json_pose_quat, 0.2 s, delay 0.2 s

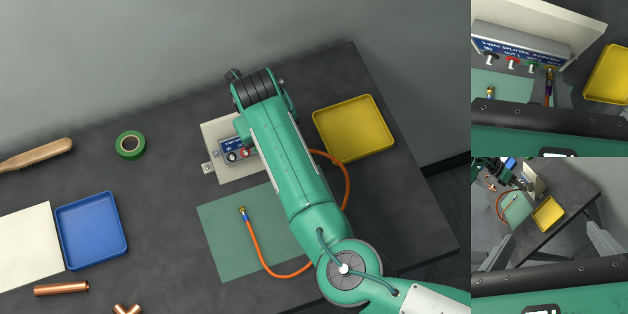R 468 -376 270, 63 48 -61, 30 -88 -38, 110. L 737 -60 73, -2 -12 -99, -64 -76 11, 11. Camera 335 596 1385, 30 -40 -87, -89 -44 -11
{"right": {"position": [0.468, -0.376, 0.270], "rotation": [0.238, -0.894, -0.069, -0.373], "gripper": 0.110}, "left": {"position": [0.737, -0.060, 0.073], "rotation": [0.062, 0.939, -0.337, 0.011], "gripper": 0.011}}

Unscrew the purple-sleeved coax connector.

{"right": {"rotation": [0.238, -0.894, -0.069, -0.374]}, "left": {"position": [0.738, -0.059, 0.073], "rotation": [0.174, 0.963, -0.201, -0.038], "gripper": 0.000}}
